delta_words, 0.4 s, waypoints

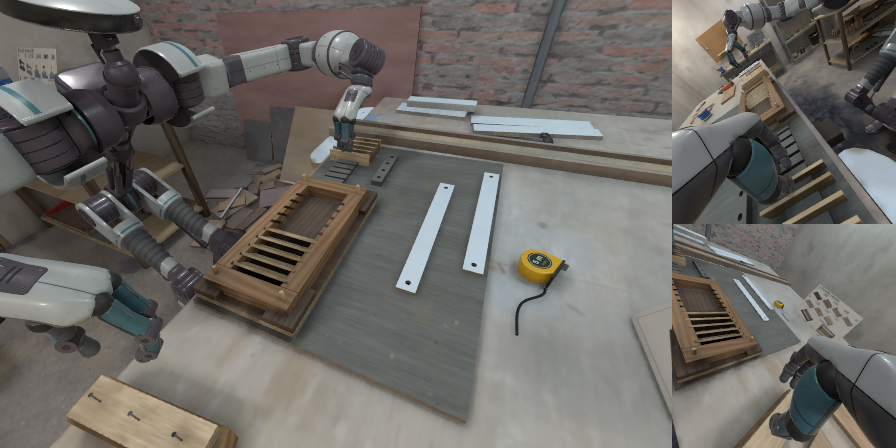R -302 342 196, 0 100 0, 100 0 8, 53, tips 21 21 153, 30 94 155, 6 95 155. L 3 446 909, -1 100 -1, 43 1 90, 12, tips 21 -42 153, 30 -74 155, 6 -74 154. Base. Camera 525, -5 65 76, 100 8 0

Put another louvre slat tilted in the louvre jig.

R up 1 open 1t500500500i500500500 L right 1 down 26 away 1 tipaway 0 close 1t500499500i500500500m500500500 B500500500
